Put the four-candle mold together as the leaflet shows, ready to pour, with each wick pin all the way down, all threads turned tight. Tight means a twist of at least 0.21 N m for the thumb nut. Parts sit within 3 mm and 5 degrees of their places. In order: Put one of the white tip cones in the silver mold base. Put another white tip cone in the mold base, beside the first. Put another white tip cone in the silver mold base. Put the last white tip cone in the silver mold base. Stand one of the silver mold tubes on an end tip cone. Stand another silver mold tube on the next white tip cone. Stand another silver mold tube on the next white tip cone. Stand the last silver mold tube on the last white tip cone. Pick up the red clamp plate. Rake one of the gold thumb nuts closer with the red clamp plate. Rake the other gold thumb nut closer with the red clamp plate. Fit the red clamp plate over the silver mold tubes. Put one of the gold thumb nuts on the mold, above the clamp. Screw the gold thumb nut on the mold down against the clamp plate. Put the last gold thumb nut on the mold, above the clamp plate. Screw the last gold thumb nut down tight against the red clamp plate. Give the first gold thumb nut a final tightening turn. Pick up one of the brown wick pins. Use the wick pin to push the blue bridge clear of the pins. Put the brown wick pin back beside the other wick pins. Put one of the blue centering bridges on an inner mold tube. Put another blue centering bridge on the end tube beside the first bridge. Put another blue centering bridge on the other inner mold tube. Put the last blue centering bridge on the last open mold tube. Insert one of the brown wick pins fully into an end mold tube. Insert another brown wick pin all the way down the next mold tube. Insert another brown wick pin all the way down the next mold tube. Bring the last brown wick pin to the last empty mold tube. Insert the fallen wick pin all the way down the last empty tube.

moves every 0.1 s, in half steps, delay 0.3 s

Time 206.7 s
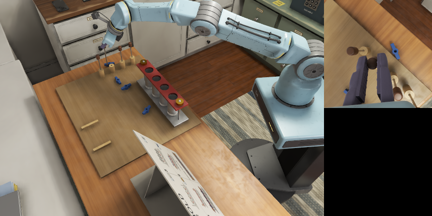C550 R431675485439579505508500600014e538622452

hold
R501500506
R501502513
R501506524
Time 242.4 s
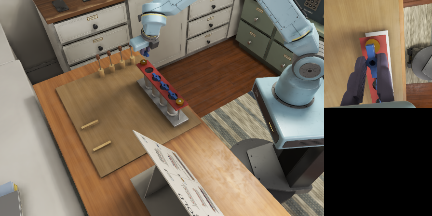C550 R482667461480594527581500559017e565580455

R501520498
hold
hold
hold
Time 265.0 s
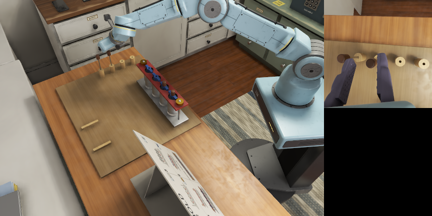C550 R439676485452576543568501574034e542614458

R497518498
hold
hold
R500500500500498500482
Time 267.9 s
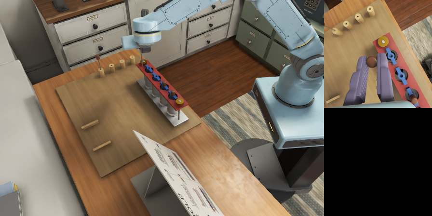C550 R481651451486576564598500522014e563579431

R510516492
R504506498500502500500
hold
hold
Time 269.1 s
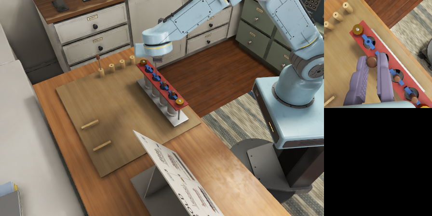C550 R494654442496575566600501505014e566577426

R498564499e472528506
R500556500
R502542501
R501526498
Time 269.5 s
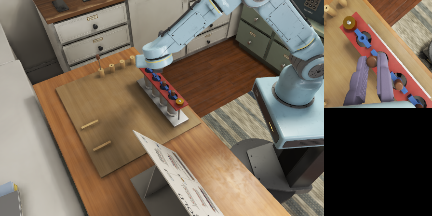C550 R494668442496575566600501505014e561582425

R501518498
R500512500
R500506500
hold
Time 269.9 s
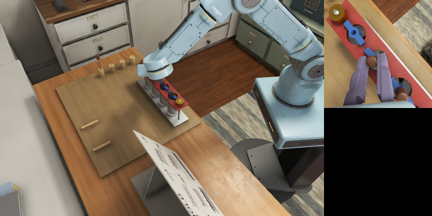C550 R494677442496575566600501505014e557586426

hold
R503504499
R503504499498500499510
R503504499498500499509
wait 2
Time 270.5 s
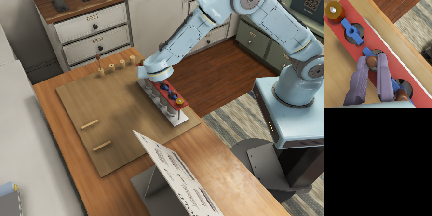C550 R494678442496575566600501505014e556587426

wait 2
R501496498
R503488499
R503468499
R495450504500494500511
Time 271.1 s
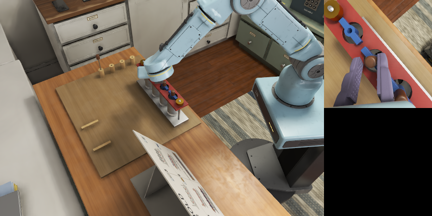C550 R494679442496576565600501505023e556587426

R467460519500482500500
R436482537502470501500
R417500549503464502500
R414502549503462502500
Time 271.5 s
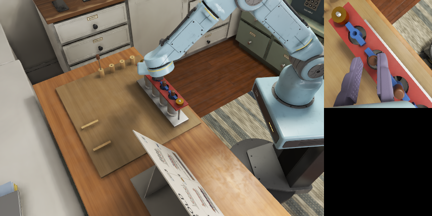C550 R494673442495576565600501507024e559583426

R414504549503462502500
R411504550505462503500
R411504550505460503500
R412504548504460505500
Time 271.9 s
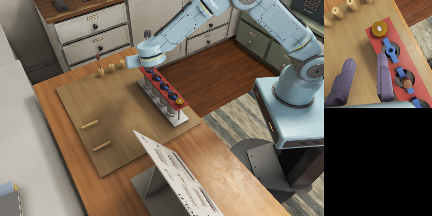C550 R480671450481575564596501528034e556587432

R413504551504462505500
R412504548503462502500
R412504548503460502500
R412504548505460503500
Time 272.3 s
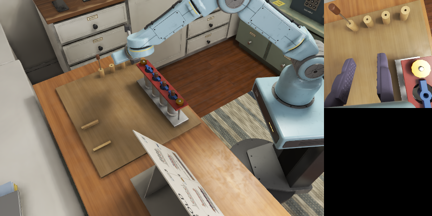C550 R461671460462572557584501554034e550594440

R413504547504462505500
R418506543502464504500
R443514533503474502500
R471522519502486501500
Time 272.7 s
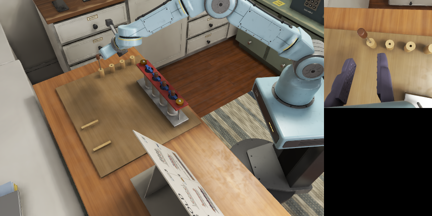C550 R439672472444570545563500578034e544606451

R488516504
R496506502499498502500
hold
hold
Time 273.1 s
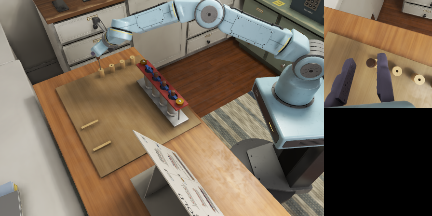C550 R427675479436569534547499588034e540621459

R497512493500500500492
R497524486502500501500
R496532488
R497528493
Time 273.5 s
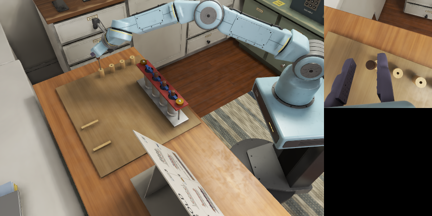C550 R427676479435568533546500589034e540622460

R498518499
hold
hold
R500500500500500500482
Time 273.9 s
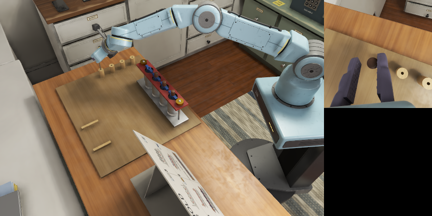C550 R426682477435568534546500589026e538625458

hold
hold
hold
hold
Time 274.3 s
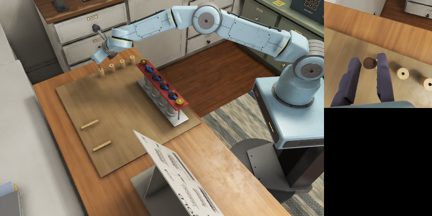C550 R426683477435568534546500589024e538625458

hold
hold
hold
R500482500
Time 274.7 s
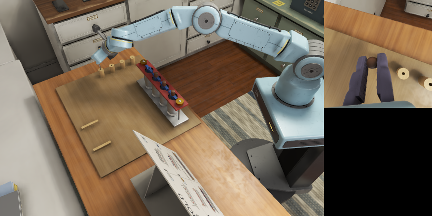C550 R426683476435568534546500589014e538625458

R502462501
R502430501
R507414497500504500500e515462502
R529424488500516500500
R556450479500528500500
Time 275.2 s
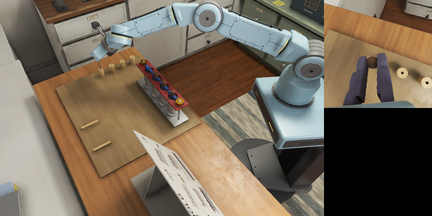C550 R426679477435568534546500589014e539623458

R569466473500536500500
R576476475498538499500
R577480473501540498500
R577480473501540498500
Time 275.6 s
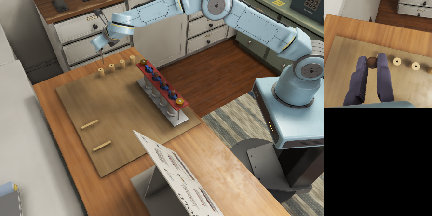C550 R434662474440567543558500582014e543610455

R575480472500540500500
R576480475500538500500
R576480470500538500500
R576480470500540500500
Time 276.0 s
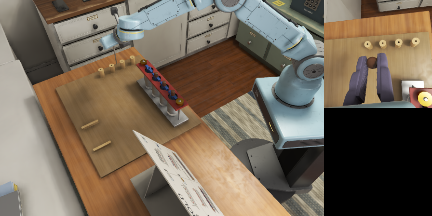C550 R451657468455567558579500561014e550595444

R576480470501540498500
R576480470501540498500e522474474
R576480470500538500500e521476478
R572484473498536499500
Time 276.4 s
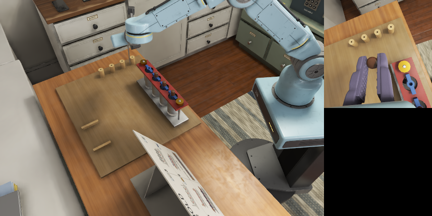C550 R467652462473567569593501536014e556587435

R553498477498528499500
R532512487501518498500
R513514494501508498500
R504506498
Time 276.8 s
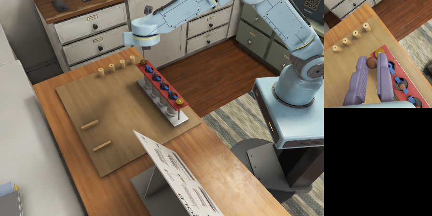C550 R483648456492567573599501510014e561581430

hold
hold
R499506502502500501500
R499514502503500502500
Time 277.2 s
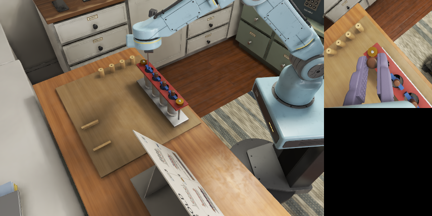C550 R486650455497567574600500505014e561581428

R499518502
R500522500
R500538500
R500566500
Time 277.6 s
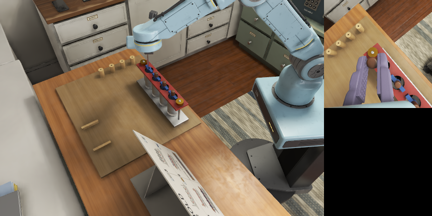C550 R486652455496566575600501505014e561582428

R497594501
R496602502
R497592505
R502554501
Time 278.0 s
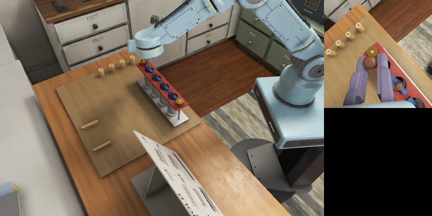C550 R486657455494565576600504504015e559583427

R501526498
hold
hold
R500500500
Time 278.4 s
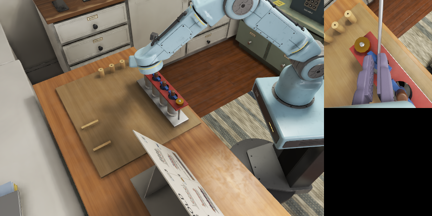C550 R486674455496566575600501504007e553591427

hold
hold
hold
hold
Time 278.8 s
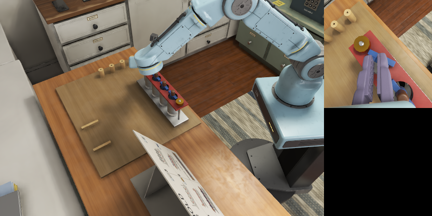C550 R485674455496566575600501505007e552591427

hold
hold
hold
hold
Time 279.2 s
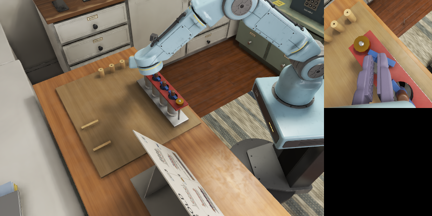C550 R485675455496566575600501505007e552591427

hold
hold
hold
hold
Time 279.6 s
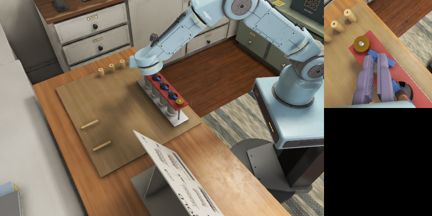C550 R485674455496566575600501505007e552591427

hold
hold
hold
hold
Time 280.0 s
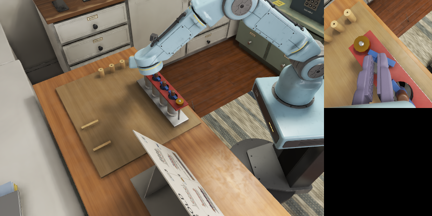C550 R485674455496566575600501505007e552591427

hold
hold
hold
R500500500500500500521
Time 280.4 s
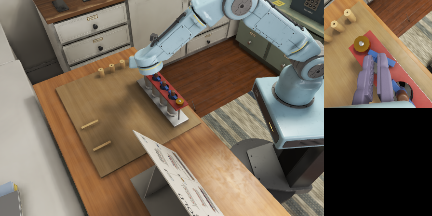C550 R485674455496566575600501505007e552591427

R500500500493492496500
R501500503487482491500
R501500506477472488500
R500502504469464482500
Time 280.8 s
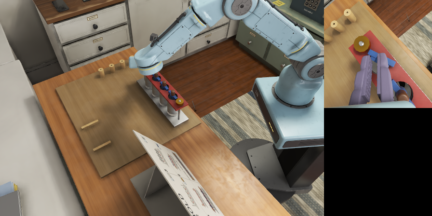C550 R485675455496566575600501505014e552591427

R500500504465460480500
R501500503465460480500
R501500503464460479500
R502500504464460479500
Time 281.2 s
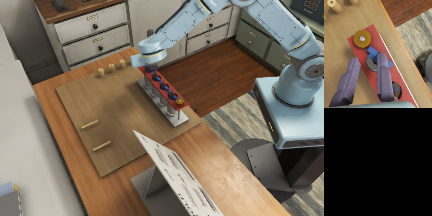C550 R485675456489580559595492529028e556586436

R504500505464460479500
R503500502465460480500
R502500504465460480500
R504502505465462480500
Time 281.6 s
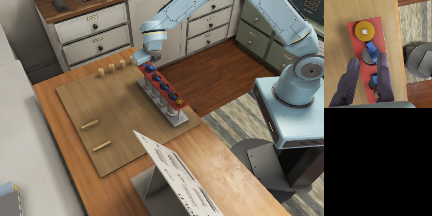C550 R486675457489594532580490559028e561584451

R503510502474472486500
R502518501484484492500
R501514498493494496500
R502506501498498499500
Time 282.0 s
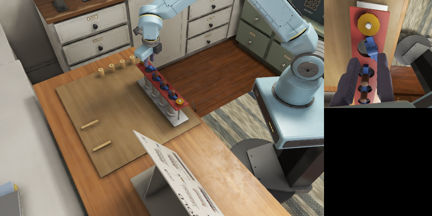C550 R487675457498600505559497581028e562588465

hold
R500500500
R498502499
R498510499498500499500
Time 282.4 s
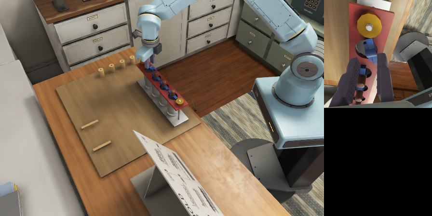C550 R487677457500600500555500584028e561591469

R498520499
R498524499
R498520496
R499512497
hold
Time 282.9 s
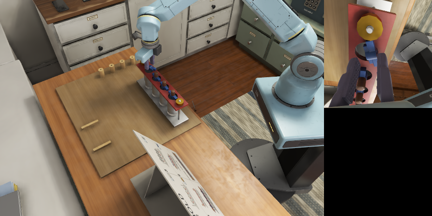C550 R487679457500600500555500584028e560592469

R500500500
R500500500500500500481
hold
hold
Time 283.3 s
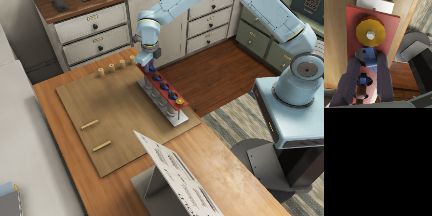C550 R486682457500600500555500584028e559594469

hold
hold
hold
hold
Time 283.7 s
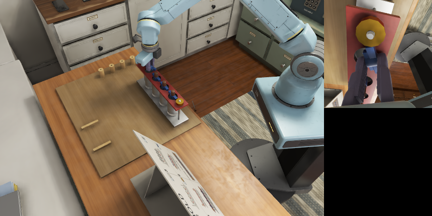C550 R486682457500600500555500584016e559594469

hold
R500484500
R498466499500502500500
R499448494500514500500
R496446488500528500500e511480486
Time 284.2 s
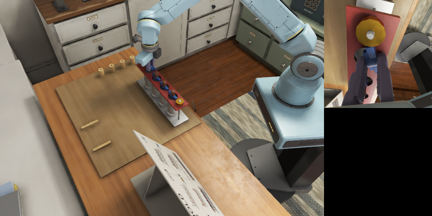C550 R486682457500600500555500584015e559594469

R489476469500534500500
R482512453500536500500
R477536440500536500500
R477544433500536500500
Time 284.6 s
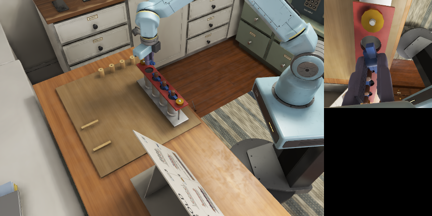C550 R486672455500600500564500577015e561590467

R478550431500536500500
R475550432499536502500
R477550433499536502500
R477548433500536500500
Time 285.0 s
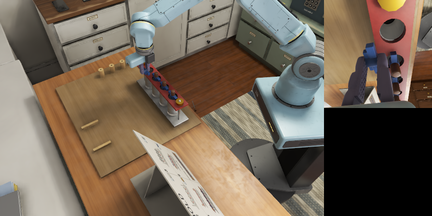C550 R482678443501600500582500557015e555593459

R476548430500538500500
R475548432500536500500
R477548433499536502500
R477548436499534502500
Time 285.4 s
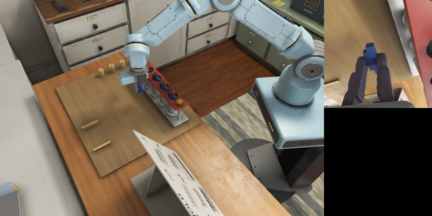C550 R477688430500600499594500535015e547601449

R486544455500524500500
R492536479500512500500
R499518494
hold
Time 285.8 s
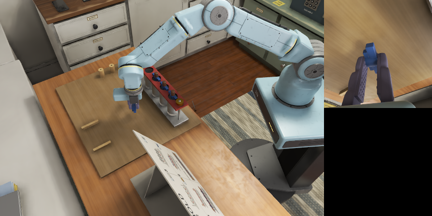C550 R471700413500600499600500504015e540611438

R500500500
hold
hold
hold
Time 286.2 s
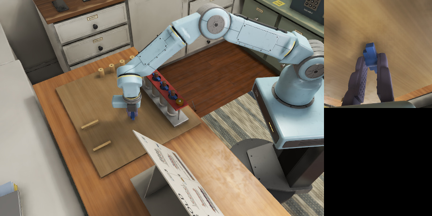C550 R471705410500600499600500499015e539614435

R500508500497500501500
R500516500496500500500
R499516502
R500512500498500499510
R500506500500500500503
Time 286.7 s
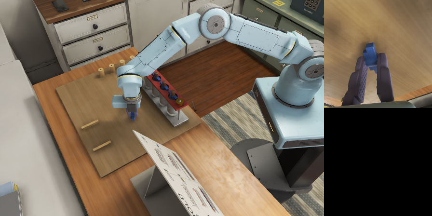C550 R471705410500600499600500499015e539615436

R500502500499500502509
hold
R502500501500500500500
hold
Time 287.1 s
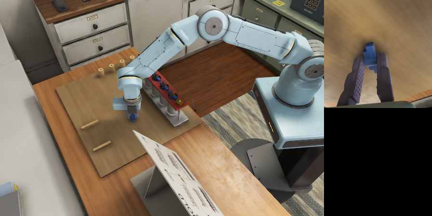C550 R471708410501600497600499499025e538617436

hold
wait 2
R503496499
R503490499
R503470499
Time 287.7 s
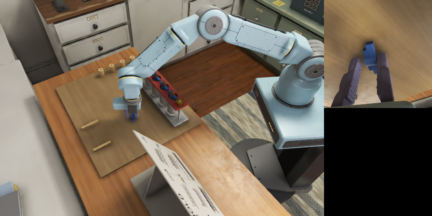C550 R471708410500600497600500499025e538616437

R500450500500504500536
R498444496493522503500
R498454492490542505500
R499466490487552506500
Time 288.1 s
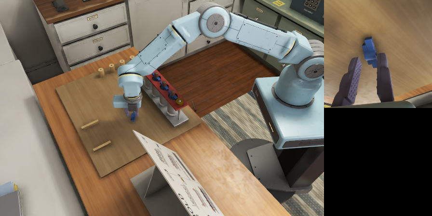C550 R471704410500600497600500499025e539614437

R499474487484556506500
R496478491484558506500
R496480491486556507500
R498478489485558509500
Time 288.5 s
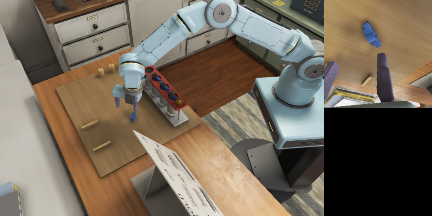C550 R471695408495599491596502472062e543606438

R496478491486558510500
R495478492490558512500
R495480492493556515500
R495480492493558515500
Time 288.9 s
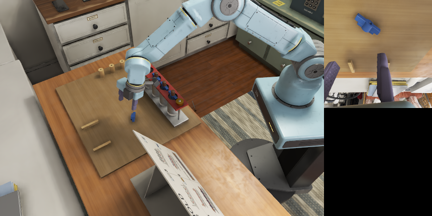C550 R470690406482597483571501429061e547600437

R497484493493558515500
R496502495495558516500
R496526495495554516500
R498560496496538510500
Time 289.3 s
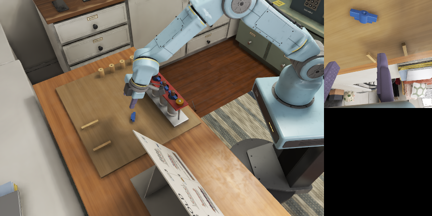C550 R469686405467594488539502408061e552592429

R498582499498520506500
R497572501499510502500
R500546500
R501522498
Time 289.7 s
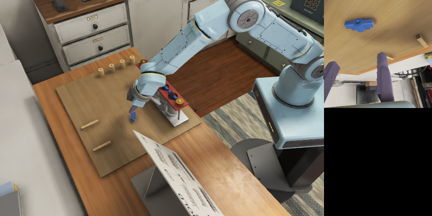C550 R469691403456590499502500400061e553593414

hold
R500500500
hold
hold
